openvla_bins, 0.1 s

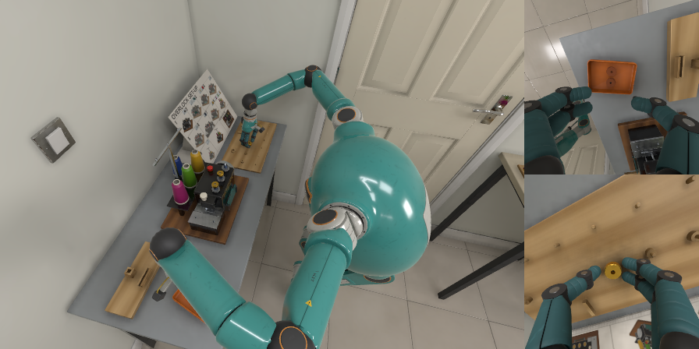R -62 -162 1318, -4 66 75, -56 61 -56, 29, tips 0 -24 146, 12 23 146, -12 22 147. L -205 302 720, -5 66 75, -87 -40 30, 50, tips 0 34 131, 12 -33 132, -12 -33 132. Base. Camera 918, 4 -66 -75

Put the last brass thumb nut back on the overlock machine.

128 129 129 128 128 128 59 128 128 128 128 128 128 128 128 128 128 128 128 128 128 128 100 128 128 128 128 128 128 128 128 128 128 128 128
